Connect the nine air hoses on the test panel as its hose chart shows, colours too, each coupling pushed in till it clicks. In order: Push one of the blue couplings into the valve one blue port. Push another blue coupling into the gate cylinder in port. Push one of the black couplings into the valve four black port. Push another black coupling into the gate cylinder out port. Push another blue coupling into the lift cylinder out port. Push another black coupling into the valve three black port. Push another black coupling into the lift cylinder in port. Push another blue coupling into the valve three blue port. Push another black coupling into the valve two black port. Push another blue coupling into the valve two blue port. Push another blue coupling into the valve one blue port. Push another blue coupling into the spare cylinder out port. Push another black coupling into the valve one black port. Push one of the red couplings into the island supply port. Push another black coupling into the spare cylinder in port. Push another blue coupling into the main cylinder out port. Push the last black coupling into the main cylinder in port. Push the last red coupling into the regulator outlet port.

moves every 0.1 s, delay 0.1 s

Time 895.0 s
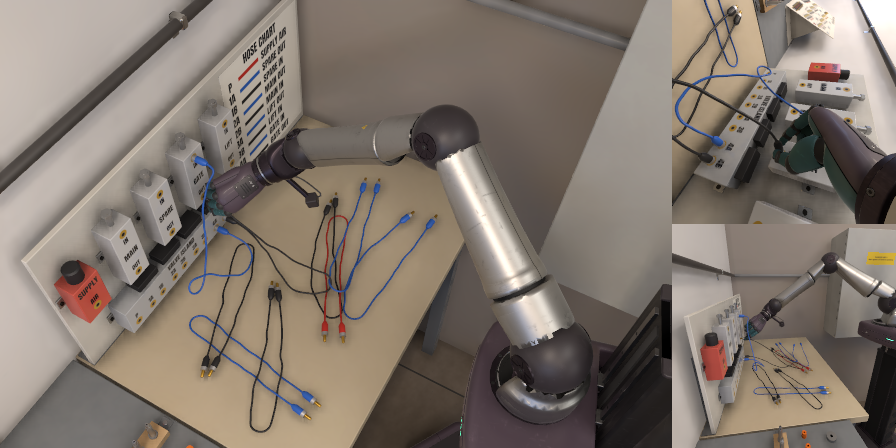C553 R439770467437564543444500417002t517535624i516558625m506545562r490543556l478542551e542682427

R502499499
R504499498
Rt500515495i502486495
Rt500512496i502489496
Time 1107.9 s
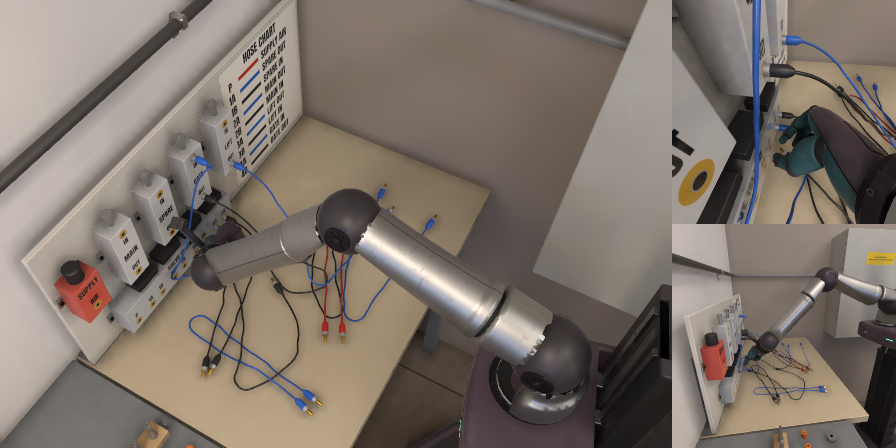C553 R434801462450579535559502580008t515530625i515562625m506544575r490540566l479539559e507702404

R515507494507502525500
R515507494507502526500
R514507493508502526500
R512506495508502526500
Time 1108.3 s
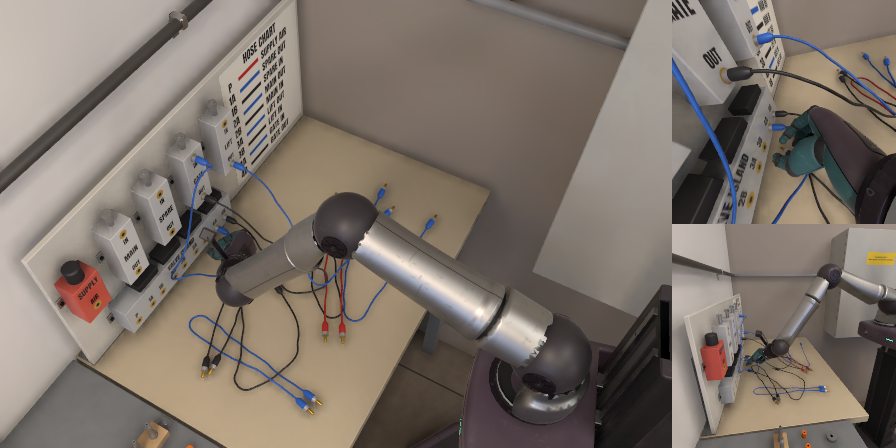C553 R437803461433561541559511580008t515530625i515562625m506544575r490540566l479539559e506700400

R509506495507501525500
R506503497505501519500
hold
hold
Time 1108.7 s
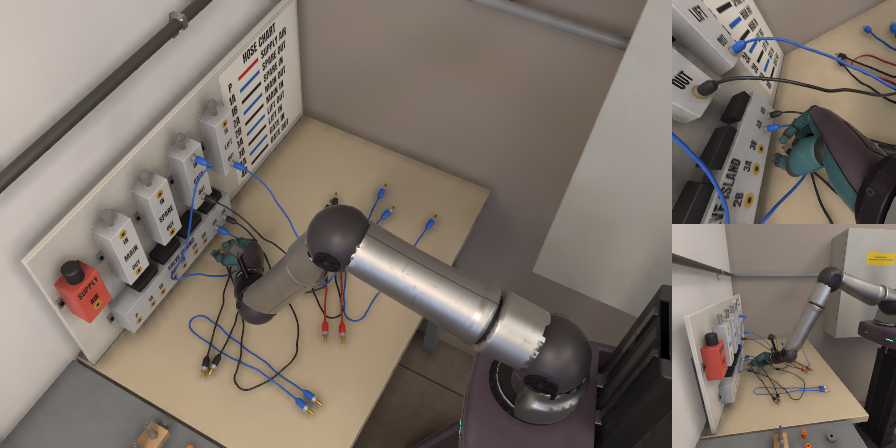C553 R439804460421541546557519580008t515530625i515562625m506544575r490540566l479539559e503703396

hold
hold
hold
hold
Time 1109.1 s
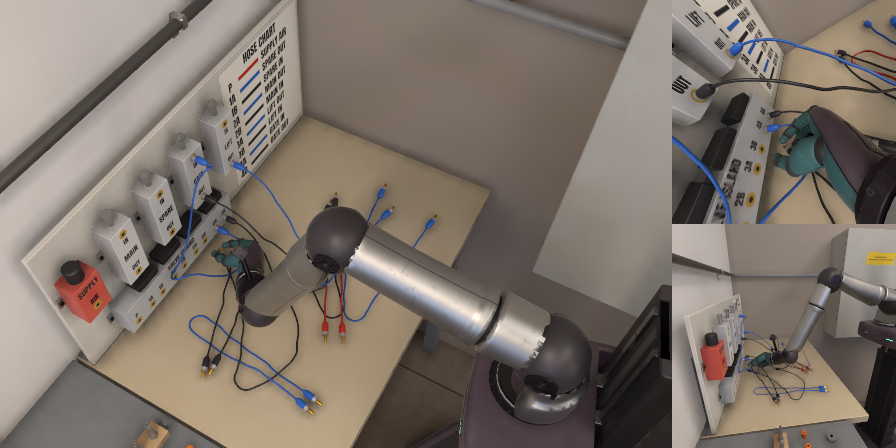C553 R439803460420539546556521580008t515530625i515562625m506544575r490540566l479539559e503703396

hold
hold
hold
hold
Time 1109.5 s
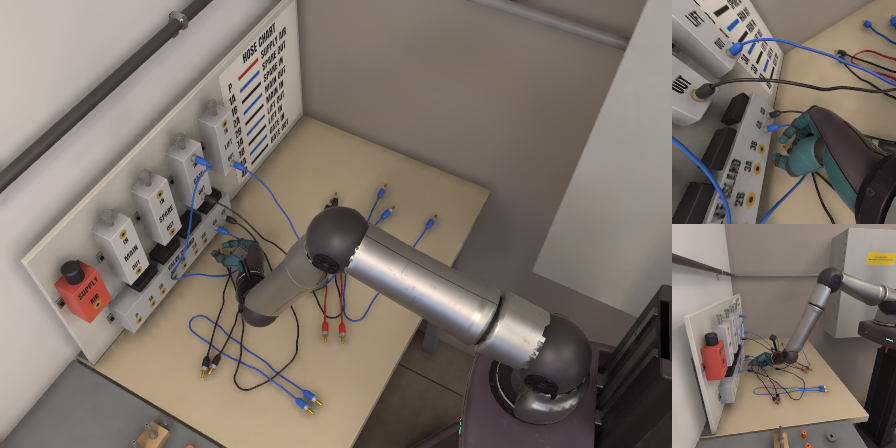C553 R439803460420539546556521580008t515530625i515562625m506544575r490540566l479539559e503703396

hold
R510496496t500497500i499503500
R519492490
R533484483
